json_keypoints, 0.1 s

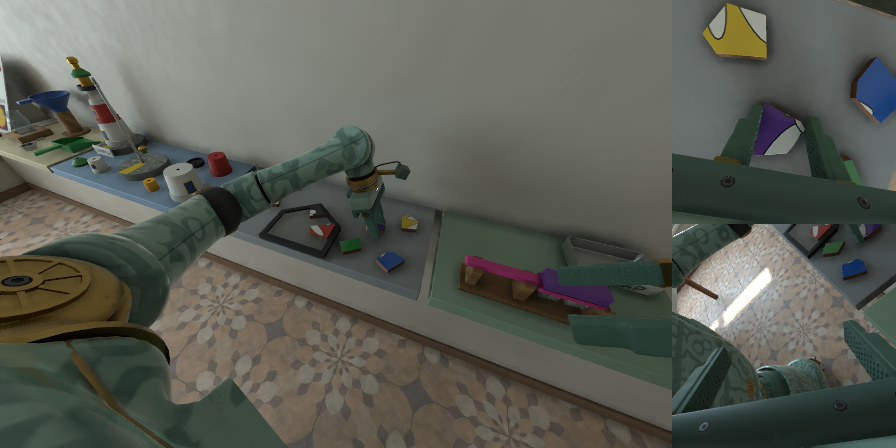R 434 -54 229, -19 80 -57, 92 -6 -39, 110. L 601 242 20, 11 -34 -93, -95 -30 0, 42. Camera 196 52 436, 57 46 -68, 62 -78 0
{"right": {"points": [457.0, -149.8, 296.6, 374.2, -49.9, 254.3, 493.4, -57.4, 202.9]}, "left": {"points": [587.8, 282.6, 132.0, 571.3, 232.3, 19.9, 630.5, 250.9, 20.0]}}

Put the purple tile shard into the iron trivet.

{"left": {"points": [586.9, 284.0, 144.4, 573.6, 234.6, 32.3, 626.9, 251.8, 32.3]}}
